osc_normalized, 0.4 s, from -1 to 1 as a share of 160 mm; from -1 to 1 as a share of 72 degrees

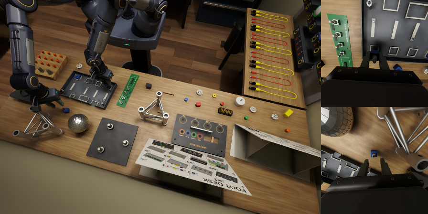R 645 -176 95, 0 0 -100, 52 -85 0, 35. L 429 5 62, 0 -1 -100, -6 -100 1, 25. Base. Camera 839 422 858, -39 -7 -92, -25 97 3

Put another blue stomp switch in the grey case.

[-0.003, 0.005, -0.220, -0.004, 0.005, -0.031, 0.15, 0.012, 0.005, -0.128, 0.010, -0.009, 0.000, 1.00, 0.000, 0.000, 0.000]
